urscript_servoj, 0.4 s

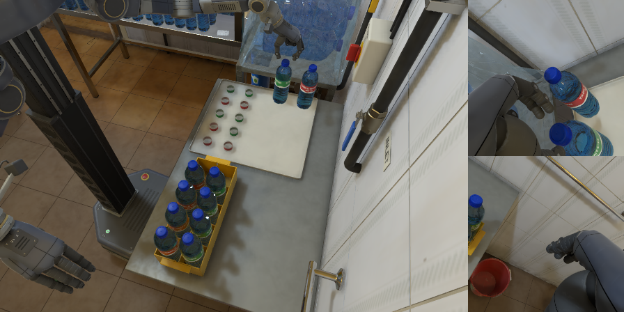R joints 88 63 -50 109 69 -97 2, 400 -429 358, 0 0 -100, 100 0 0, 96, tips 15 -12 123, 21 106 124, 4 106 125, -13 107 122, -28 104 102. L joints 65 66 -64 69 47 -67 17, 579 504 238, 0 0 -100, -93 -37 0, 43, tips 15 -18 124, 23 -75 125, 7 -76 125, -10 -40 66, -22 -39 59. Torso joints 729. Base. Camera 790 -457 995, -23 51 -83, 92 40 -1
servoj([1.5401, 1.1066, -0.8665, 1.8942, 1.2061, -1.6889, 0.0327]) # right
rq_move(0) # right
set_thumb([0.015, -0.012, 0.123]) # right
set_index([0.021, 0.106, 0.124]) # right
set_middle([0.004, 0.106, 0.125]) # right
set_ring([-0.013, 0.107, 0.122]) # right
set_little([-0.028, 0.104, 0.102]) # right
servoj([1.1420, 1.1494, -1.1217, 1.2026, 0.8238, -1.1745, 0.2976]) # left
rq_move(141) # left
set_thumb([0.015, -0.018, 0.124]) # left
set_index([0.023, -0.075, 0.125]) # left
set_middle([0.007, -0.076, 0.125]) # left
set_ring([-0.010, -0.040, 0.066]) # left
set_little([-0.022, -0.039, 0.059]) # left
set_torso([0.729])
set_base([0.000, 0.000, 0.0000])

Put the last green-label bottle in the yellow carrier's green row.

servoj([1.1459, 1.1163, -1.1308, 1.1915, 0.8044, -1.1424, 0.2879]) # left
rq_move(140) # left
set_thumb([0.015, -0.017, 0.124]) # left
set_middle([0.007, -0.075, 0.125]) # left
set_little([-0.021, -0.039, 0.059]) # left
